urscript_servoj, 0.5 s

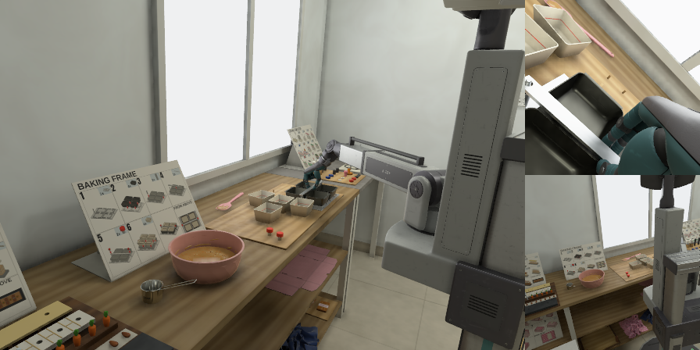R joints 29 90 168 25 -66 -53, 710 -279 72, -3 -6 -100, 95 30 -5, 13, tips 15 33 122, 24 61 123, 7 60 123, -8 29 65, -16 31 57. Torso joints 596. Base. Camera -259 1168 570, 65 -72 -25, -74 -68 4
servoj([0.5077, 1.5731, 0.168, 0.4314, -1.1478, -0.9187])
rq_move(219)
set_thumb([0.015, 0.033, 0.122])
set_index([0.024, 0.061, 0.123])
set_middle([0.007, 0.060, 0.123])
set_ring([-0.008, 0.029, 0.065])
set_little([-0.016, 0.031, 0.057])
set_torso([0.596])
set_base([0.000, 0.000, 0.0000])

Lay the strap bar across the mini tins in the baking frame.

servoj([0.5073, 1.5820, 0.168, 0.4293, -1.1557, -0.9142])
rq_move(212)
set_thumb([0.015, 0.031, 0.122])
set_index([0.024, 0.062, 0.123])
set_middle([0.007, 0.061, 0.123])
set_base([0.000, 0.000, 0.0002])
